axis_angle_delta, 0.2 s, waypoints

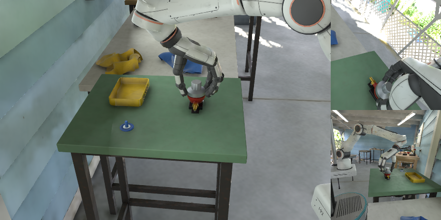R 413 -469 921, -1 1 -100, -99 -12 1, 54, tips 21 27 177, 30 104 178, 6 102 178, -18 93 173, -39 95 155. Camera 602 472 1458, -8 -84 -54, -99 12 -4

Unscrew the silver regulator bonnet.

position: 0.1 0.1 0.1; rotation: -0.01 -0.03 1.00 18.0; gripper: 3.7; thumb: 0.1 1.1 -0.2; index: 0.0 -0.5 -0.1; middle: 0.0 -0.1 -0.1; ring: 0.0 0.5 0.0; little: 0.0 0.5 0.0
